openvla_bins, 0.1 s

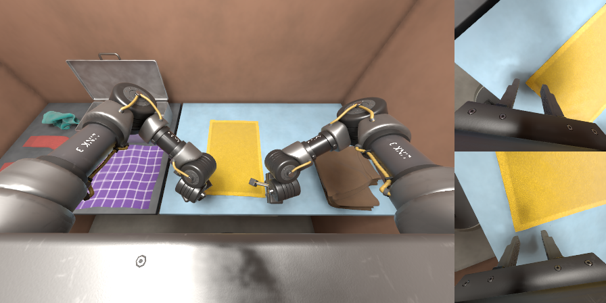R 174 158 707, 0 23 97, -1 -97 23, 44. L -118 162 704, -4 25 97, 83 -54 17, 44. Base. Head 0 57. Camera 1609, 0 -54 -84

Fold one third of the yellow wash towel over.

130 124 126 123 128 128 102 125 124 126 125 123 116 102 128 128 128 128 128
